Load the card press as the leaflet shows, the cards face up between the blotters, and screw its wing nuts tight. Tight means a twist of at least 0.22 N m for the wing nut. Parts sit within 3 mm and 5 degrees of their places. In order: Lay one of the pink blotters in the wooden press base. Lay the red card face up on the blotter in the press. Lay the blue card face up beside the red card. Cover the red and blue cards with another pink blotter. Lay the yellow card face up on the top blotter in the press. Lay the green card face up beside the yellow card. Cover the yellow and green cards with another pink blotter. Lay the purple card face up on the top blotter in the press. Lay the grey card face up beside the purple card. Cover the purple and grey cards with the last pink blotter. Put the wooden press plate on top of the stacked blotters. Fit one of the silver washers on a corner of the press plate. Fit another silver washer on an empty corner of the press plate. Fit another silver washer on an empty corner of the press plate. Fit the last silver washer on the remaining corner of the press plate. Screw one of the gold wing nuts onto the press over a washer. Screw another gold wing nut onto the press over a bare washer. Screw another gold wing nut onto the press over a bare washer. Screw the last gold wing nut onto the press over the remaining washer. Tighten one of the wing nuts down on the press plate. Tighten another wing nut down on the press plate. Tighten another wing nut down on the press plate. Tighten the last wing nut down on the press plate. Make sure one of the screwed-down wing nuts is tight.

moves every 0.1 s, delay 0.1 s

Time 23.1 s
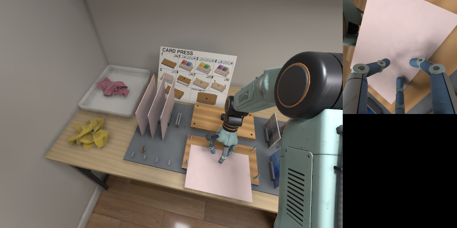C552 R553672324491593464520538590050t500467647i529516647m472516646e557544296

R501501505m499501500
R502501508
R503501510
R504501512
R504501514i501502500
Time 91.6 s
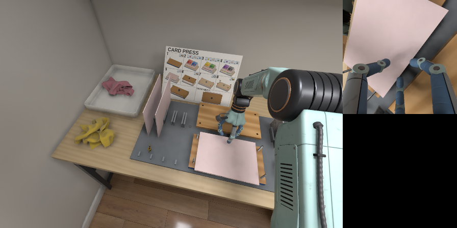C552 R567671348492593464520537591050t500467646i529517647m472517647e564558304

Ri499499500
hold
Rt500505500i495497500m505497500
R500498500
R501495501t500505500i495497500m505498500
R505488500500503499500t500501500i498499499m503499499
R512482497501507499500t500505498i493496497m508496497
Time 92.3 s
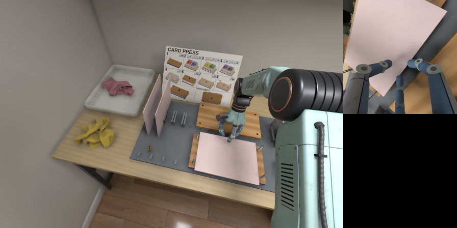C552 R568668348492593464522537590039t500473646i524514647m476514647e564556303

R525479489503513499500t500502500i497498499m504498499
R536479482504519498500t500506498i492495497m508495497
R544480476505523497500t500510497i488493495m512493495
R549481473505526497500t500499501i503502502m496502502
R550483472505527496500
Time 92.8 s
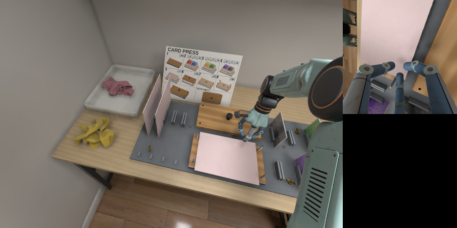C552 R588658338484596476554528579017t500481644i513508643m487507643e575542290

R551485471505528495500
R551486471504528495500
R551487472503527494500
R551488472503527494500
R551488472502528493500
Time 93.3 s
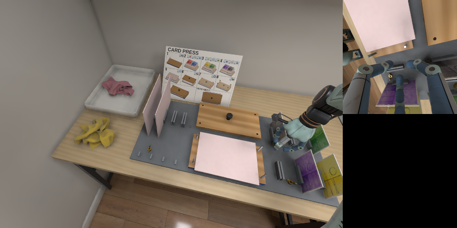C552 R613651325485598491587518546034t500475646i522513647m478513647e584534278

R551488471501528493500
R550489472501527493500
R551493472501527493500
R550496473500525493500
R549498474499520494500
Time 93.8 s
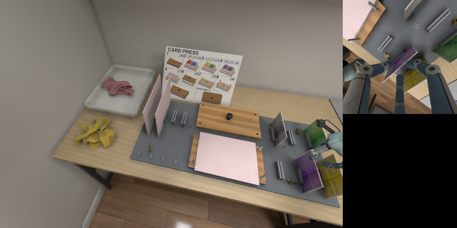C552 R645646308495600501600505492035t500475646i522513647m478513647e594530265

R544500476499513496500
R533501482499508497500
R522500488
R510500495
hold
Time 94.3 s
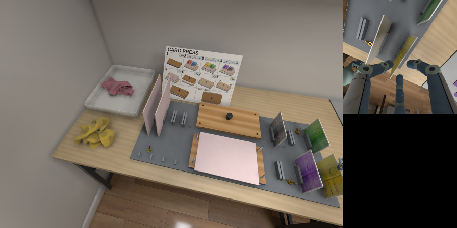C552 R660645300499600500597501478035t500475646i522513647m478513647e600533262

R500500500500500500500
hold
R500501500t500505500i495497500m505497500
R501507501
R501513502t500505500i495497500m505497500
R501519502t500505500i495497500m505497500
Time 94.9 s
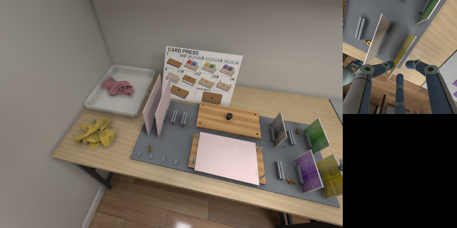C552 R661647300499600500597501478026t500479647i518511647m482511647e602534263

R501522502500500499500t500505500i495497500m505497500
R501519501t500505500i495497500m505497500
R500513500t500505500i495497499m505497499
Rt500505500i495497499m505497499
Rt500505500i495497500m505497500
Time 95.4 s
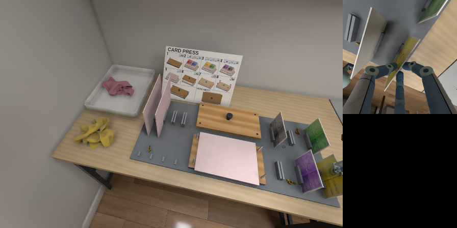C552 R661656301500600500597500478010t500487647i511507647m488507647e605538265

R500500501t500505500m504498500
Rt500501500i496498500m504497500
Rt500501499i499499499
Rt500504498i495496497m505496497
Rt500509496i492494495m508495495
